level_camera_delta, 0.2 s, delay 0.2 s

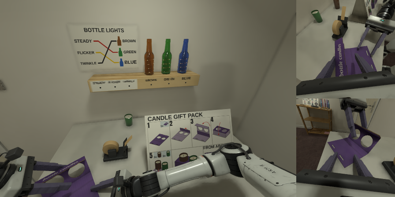R -221 543 193, -88 48 0, -1 -2 100, 66. L -334 486 248, 52 76 38, 63 -3 -78, 76. Base. Camera 1361, 0 47 89, 100 0 0

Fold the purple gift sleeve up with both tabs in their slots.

R502511502498501497499 L504506496499500499458 B500500500
